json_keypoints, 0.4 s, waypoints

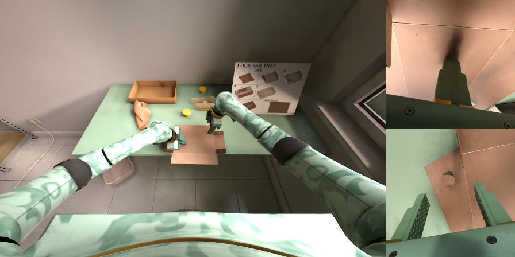R 552 -91 820, 9 19 -98, -100 2 -9, 60. L 476 49 777, 24 -44 -87, 96 -2 27, 0. Base. Head 0 54. Camera 129 0 1393, 58 0 -81, 0 -100 0
{"right": {"points": [541.1, -113.8, 937.2, 592.3, -91.6, 823.7, 512.6, -89.7, 816.4]}, "left": {"points": [447.3, 101.9, 880.6, 485.3, 49.0, 779.4, 466.0, 49.3, 774.0]}, "base": [0.0, 0.0, 0.000], "head": [0.000, 0.948]}

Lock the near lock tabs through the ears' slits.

{"right": {"points": [536.2, -112.5, 919.6, 577.7, -91.3, 804.2, 512.0, -89.8, 799.6]}, "left": {"points": [447.0, 101.7, 878.4, 484.7, 49.0, 776.9, 465.4, 49.3, 771.5]}}
